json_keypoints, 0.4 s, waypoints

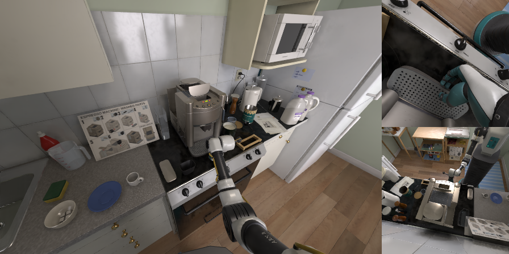R 626 -271 947, 86 20 -47, -46 -11 -88, 17, tips 15 31 124, 24 63 126, 6 62 126, -10 40 66, -21 39 59. Base. Camera 88 -37 1576, 78 -14 -60, -18 -98 -1
{"arm": {"points": [523.2, -295.0, 1003.9, 634.8, -269.1, 963.7, 617.8, -273.2, 931.0], "thumb": [14.7, 30.6, 124.1], "index": [24.2, 63.1, 125.9], "middle": [6.4, 62.5, 125.6], "ring": [-9.8, 40.1, 66.3], "little": [-21.2, 39.3, 59.3]}, "base": [0.0, 0.0, 0.000]}

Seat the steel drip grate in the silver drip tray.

{"arm": {"points": [530.2, -292.5, 1004.4, 641.9, -266.7, 964.2, 624.9, -270.9, 931.5], "thumb": [14.8, 30.4, 124.2], "index": [24.2, 63.0, 125.9], "middle": [6.3, 62.7, 125.6], "ring": [-9.9, 40.2, 66.3], "little": [-21.0, 39.2, 59.4]}}
